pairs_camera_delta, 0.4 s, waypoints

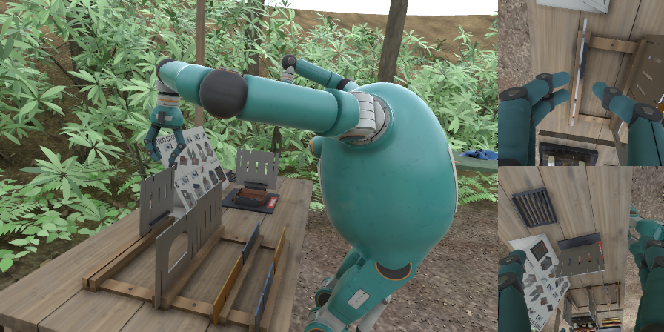R 151 -247 1386, -15 99 7, 91 16 -39, 126, tips 0 -75 146, 12 74 147, -12 74 147. L -243 -27 853, -14 95 27, 97 18 -14, 26, tips 0 22 145, 12 -21 146, -12 -21 146. Base. Camera 448, 6 -96 -25

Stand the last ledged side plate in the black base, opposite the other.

R: position x=+0 y=+0 z=+0 thumb thumb_x=+0 thumb_y=+0 thumb_z=+0 index index_x=+0 index_y=+0 index_z=+0 middle middle_x=+0 middle_y=+0 middle_z=+0 | L: position x=-12 y=+15 z=-11 rotation rx=-0.8 ry=+4.2 rz=+1.3 grip=+1 thumb thumb_x=+0 thumb_y=+1 thumb_z=+0 index index_x=+0 index_y=+0 index_z=+0 middle middle_x=+0 middle_y=+0 middle_z=+0 | base forward=+0 left=+0 turn_left=+0.0
